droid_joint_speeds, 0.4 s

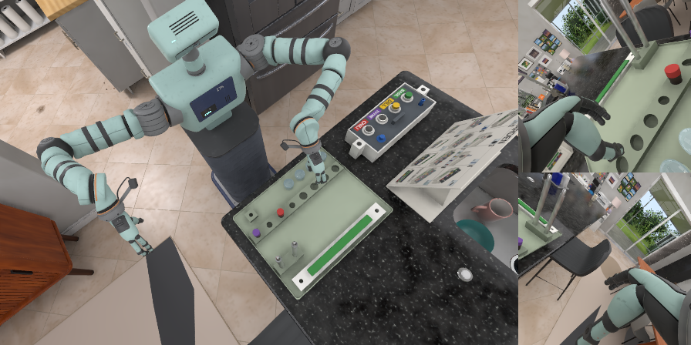R joints 113 116 -88 116 -113 84 -169, 415 -440 1189, 0 0 -100, 98 -18 0, 81, tips 13 -10 103, 18 89 104, 3 90 105. L joints 96 58 -84 108 85 -76 92, 540 116 1040, 0 0 -100, -99 15 0, 42, tips 13 -12 105, 21 -66 105, 6 -67 105. Torso joints 271. Base. Camera 795 -179 1904, -41 15 -90, 59 80 -13

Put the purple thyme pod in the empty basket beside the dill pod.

[0.00, 0.00, 0.00, 0.00, 0.00, 0.00, 0.00, 0.00, 0.000, 0.000, 0.000, 0.000, 0.000, 0.000, 0.000, 0.000, 0.000, 0.08, -0.66, 0.03, -0.43, -0.01, -0.03, -0.04, 0.49, 0.000, 0.000, 0.000, 0.000, 0.000, 0.000, 0.000, 0.000, 0.000, 0.000, 0.000, 0.000, 0.000]
